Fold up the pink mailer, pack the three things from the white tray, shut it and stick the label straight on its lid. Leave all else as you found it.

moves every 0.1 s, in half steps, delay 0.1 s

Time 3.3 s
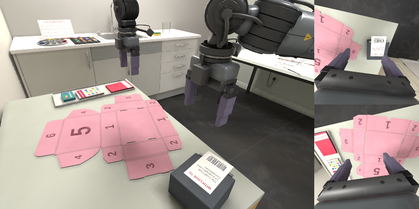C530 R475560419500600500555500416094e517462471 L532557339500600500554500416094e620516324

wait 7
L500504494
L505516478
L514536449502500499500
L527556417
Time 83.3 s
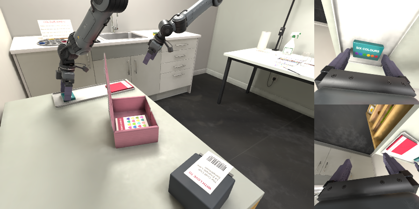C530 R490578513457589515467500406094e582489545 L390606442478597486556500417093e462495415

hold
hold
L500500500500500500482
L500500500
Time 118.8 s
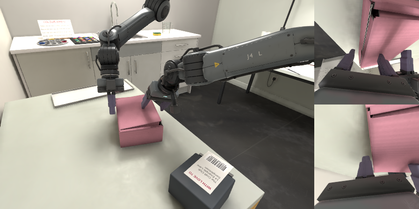C530 R462593387509587451596505527000e501505475 L499589396465584542407475474068e583504324

R493440545 L503518503
R503456553 L501514502
R503472550 L501510502
R503488531 L501498502
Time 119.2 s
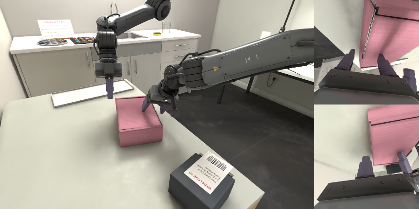C530 R459580396509587451596506527000e502504484 L499593397465584542407474474068e582505325

L501480502
L500452500
L499436498502500499500
L500456500
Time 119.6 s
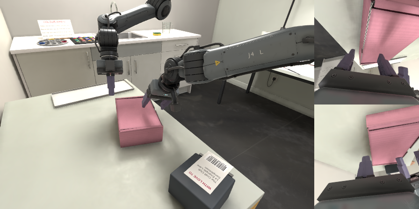C530 R460579399509587451596505527000e503504487 L500586397466584542407475474068e583504324

R500500500 L500484500
hold
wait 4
R497500500
hold
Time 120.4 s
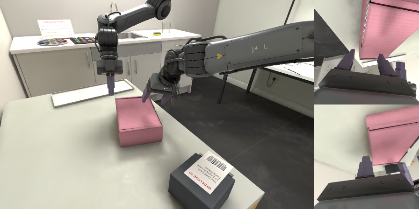C530 R460579399509587451596505527000e503504487 L500582397466584542407476474068e584503322

hold
hold
B499499501
B495494510
R501500502 B486485525
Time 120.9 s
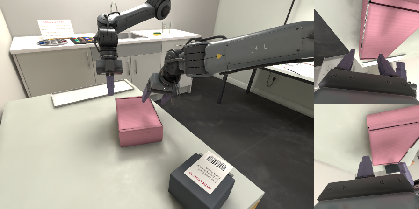C530 R459579399509587451596505527000e503504487 L500582397466584542407476474068e584503322

B476475542
B469467555
B466462561
B467462561
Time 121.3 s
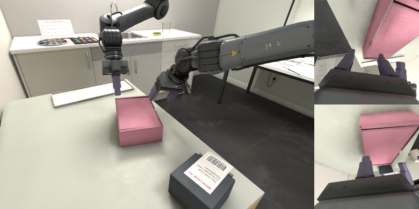C530 R468579400515587452592505538000e500504493 L508582402462584538410476463068e600503338

B470466555
B476474544
B485484528
hold
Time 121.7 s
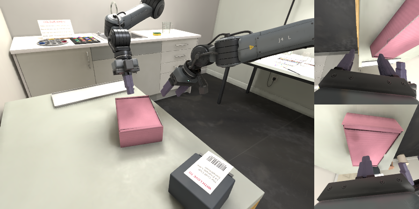C530 R479579404523587456585505553000e495504500 L518582413456584531418476449068e620503365

hold
hold
hold
hold
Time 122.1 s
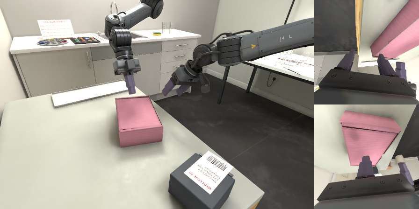C530 R480579403523587456584505555000e494504501 L519582413455584530419476447068e621503367

hold
L502498496498498501500
L511490475488494507500
L523484452479488515462
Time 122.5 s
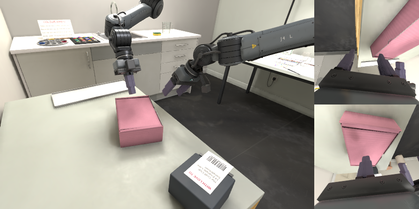C530 R479579403523587456584505555000e494504501 L519582412454584528420474446068e622503367

L536486431476486518500
L540492420473486518500
L540496414471484519500
L543498417474484519500
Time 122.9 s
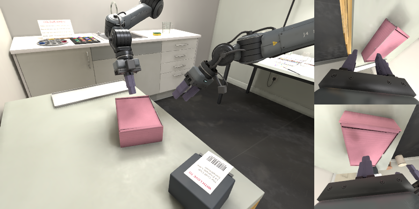C530 R480579403523587456584505555000e494504501 L527579397441581507430454446047e634497363

L544498416474484519500
L543498414471484519500
L544498416471484519500
L544496416473486518500
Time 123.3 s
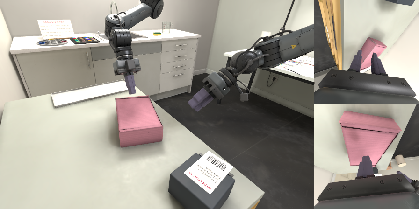C530 R480579403523587456584505555000e494504501 L536578378431571484444434450030e643491362

L543496414473486518500
L543494417474484519500
L544494419474484519500
L544496419473484518500
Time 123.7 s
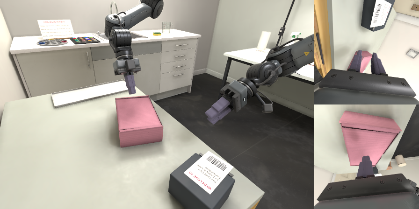C530 R480579403523587456584505555000e494504501 L546577360425556463459418459030e648488363

L544506421473484518500
L540522430474484519500
L522544448474484519500
L500560466473484518500
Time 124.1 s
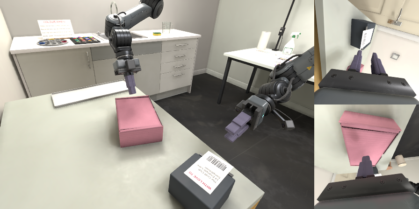C530 R480579403523587456584505555000e494504501 L556580343424535445476407474030e647491369

L481550474473484518500e392574596
L474532475474486516500e384560582
L484516487486492509500e421532546
L496506498497496503500e472510513
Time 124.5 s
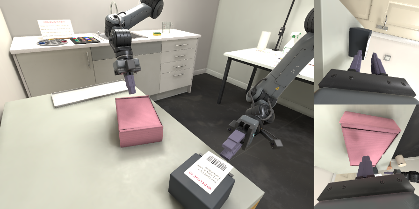C530 R479579404523587456584505555000e494504501 L552589337427514433490401490030e625506387

L506502498e497502503
hold
hold
hold
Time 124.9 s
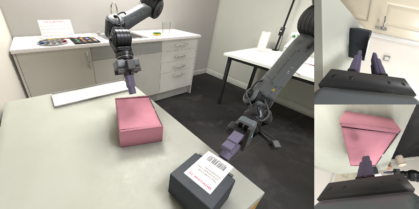C530 R480579403523587456584505555000e494504501 L552590337428513432491401490030e622507389

hold
L500500497
hold
hold
L500500500
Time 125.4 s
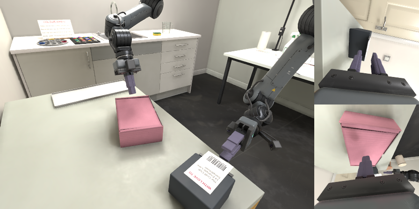C530 R480579404523587456584505555000e494504501 L552590337428514432490401490030e622507389

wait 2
L484502484
L467504470
L463504468
L474504478
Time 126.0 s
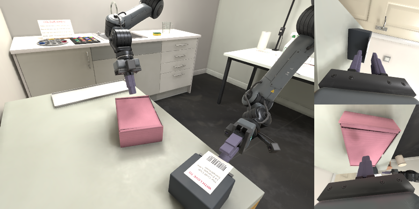C530 R480579404523587456584505555000e494504501 L548590334428514432490401490030e619508387

L488504489
hold
hold
L501500502500500500470
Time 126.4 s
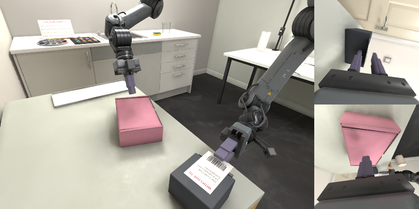C530 R480579403523587456584505555000e494504501 L545591330428514432490401490030e616508386

hold
hold
hold
hold
hold
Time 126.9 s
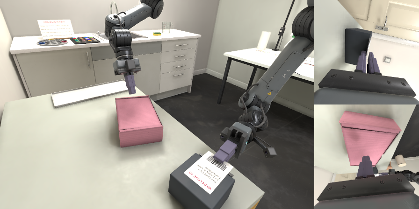C530 R480579403523587456584505555000e494504501 L545591331428514432490401490003e616508386

R500500500500502500500 L503504500
R497500500502516496500 L509492508
R494500500505530493500 L517478514
R497502500505536491500 L528460524
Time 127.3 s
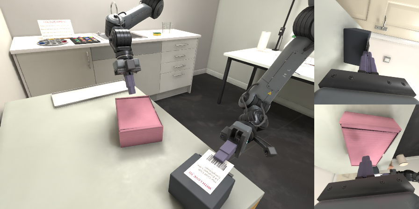C530 R479579403522587455586504550000e495504501 L545589331428513432491401491000e618508386

R495502497505536491500 L529446525
R490500498506536492500 L528438527
R490500501506536492500 L519442529
R492500499504536492500 L490464537500506500500
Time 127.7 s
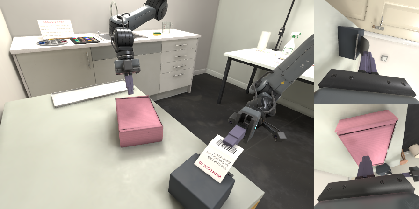C530 R478579403515588454597496525000e500506502 L551578336428514432490401490000e635501383

R492500499504536492500 L458488546500512500500
R489500499506536492500 L440500550500512500500
R490500498506536492500 L437502553500512500500
R492500499505538493500 L439502554500514500500
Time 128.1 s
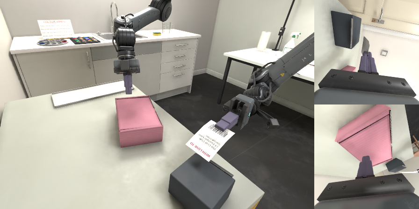C530 R476579403508589454599489497000e506507502 L545574346424515437489401490000e637500382

R491502502505536493500 L440502553500514500500
R493502501505536491500 L439502554500514500500
R492500499505536491500 L440500553500514500500
R493500498506536492500 L440500553502512499500
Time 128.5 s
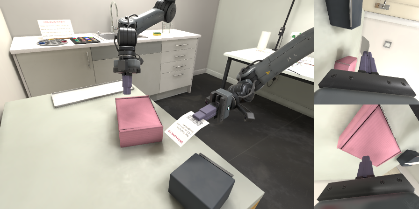C530 R474579403501590457594484469000e512509501 L531574358418515445488401492000e631503384

R493500501506536492500 L441502555500512497500
R493502501505536493500 L439502554500514500500
R493502501505536493500 L442502552500514500500
R494500500505536491500 L441502555502514499500
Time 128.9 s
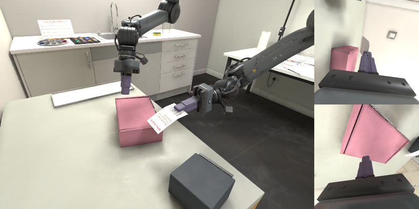C530 R472580403495592461580480443000e517510499 L517574370413515453487401493000e624506386

R493500501505536491500 L441500555502512499500
R494502502506536492500 L441502555502512499500
R496500501506536492500 L441502555502514499500
R494500500505536493500 L443502550499514498500
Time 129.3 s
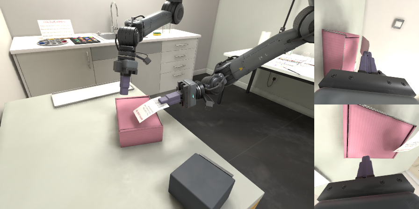C530 R471580403492594467560478423000e521510496 L504575382409516462485401493000e616508389

R496500501505536493500 L448504547499512498500
R495502504506536492500 L458512540502514499500
R496502501505534493500 L472516529502512499500
R499500498502520496500 L486510512500508500500
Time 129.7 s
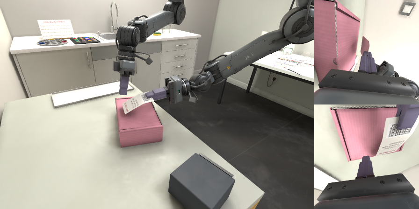C530 R470580404489596474535479409000e523510493 L493576392406517471484401495000e607510391

R500500500502506499500
R500500500 L500502500
R500500500500500500500
hold
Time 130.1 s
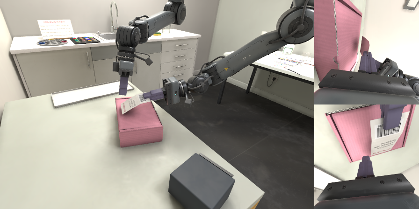C530 R469580403488596476526479406000e523510492 L491578394405517475484401496000e605510391

R502500496 L503504500
R505504481 L507526502
R509512464 L510550502
R513520450 L508550501
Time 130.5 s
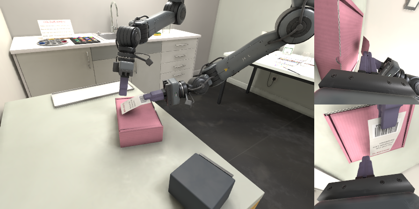C530 R470581402489596476526479406000e522510491 L492580394405517475484401496000e604510392

R516526445 L507540502
R512532456 L506522500
R506538476
R504534492 L501502502
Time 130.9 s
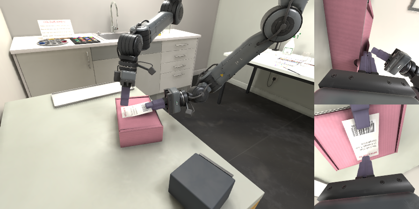C530 R473586391489596476525479406000e518510482 L493589394405517475484401496000e596510398

R502524499
R500512500
hold
hold
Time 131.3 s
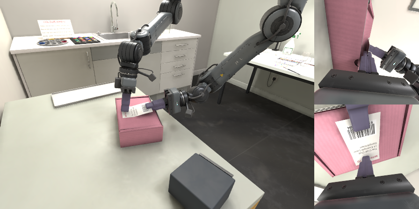C530 R473591390489596476525479406000e517509480 L493589394405517475484401496000e596510398

L501494502500500500510
L501492502500500500509
L501494502
hold
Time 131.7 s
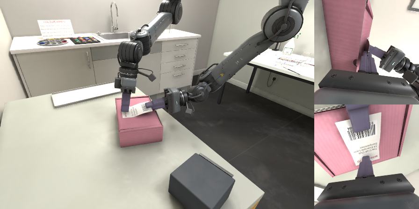C530 R473591390489596476525480405000e517509480 L493588394405517475484401496000e597510398

hold
L507500502
L528494505
R500506500 L554486512
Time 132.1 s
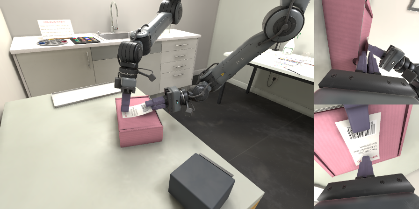C530 R473591390489596476525479405000e517509480 L494588395405517475484401496009e598510398

R500492500 L571478516
R505480503 L575470518500500500540e576490475
R532482510 L571462519500500500540
R557496515 L567460517500500500540
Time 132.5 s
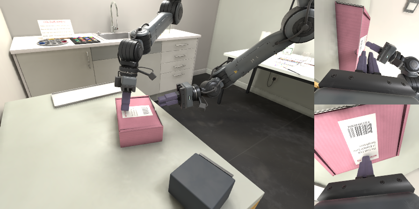C530 R474589390489596476525479406000e518509481 L508583398405517475483402496009e613509394

R546518511 L558466516500500500540
R514528504 L543474511500500503540
R496518501 L519484505500500503540
R497506500 L506494500500500500536
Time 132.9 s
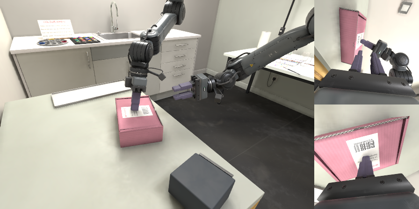C530 R482591392489596476525479406000e521510485 L520576402405517475483402495034e626506390

R498492501
R503480503
R531482508 L498500501
R556496513
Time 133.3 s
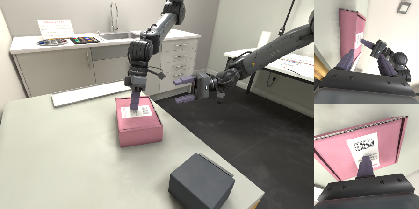C530 R482589392489596476525479406000e522510486 L521575402405518475483402495070e627505390

R543518511
R514528504
R499520498
R500504500
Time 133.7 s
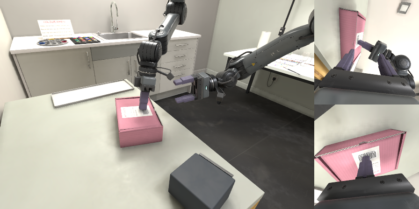C530 R490591395489596476525479405000e524510489 L521575402405517475483402495070e627505390

R498476504
R499444511500500500540
R497428531500500500540
R495430554500500500540
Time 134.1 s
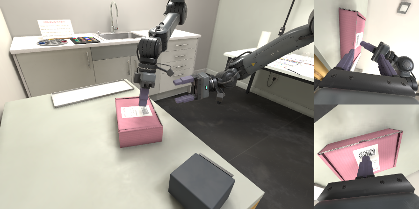C530 R490585396489596476525479406000e525511492 L521575402405517475483402495070e627505390

R494440570500500500540
R494450573500500500540
R496460566500500500538
R497468552
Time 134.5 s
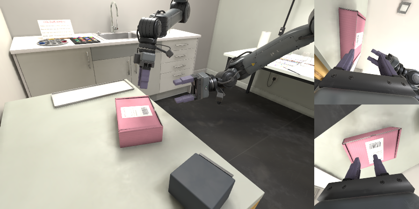C530 R489573407489596476525479406039e531509505 L521575402405517475483402495070e627505390

R496484529
hold
hold
R500500500
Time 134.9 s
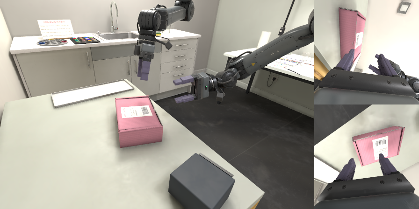C530 R488567417489596475525479406070e536508510 L521575402405517475483402495070e627505390

hold
hold
hold
hold
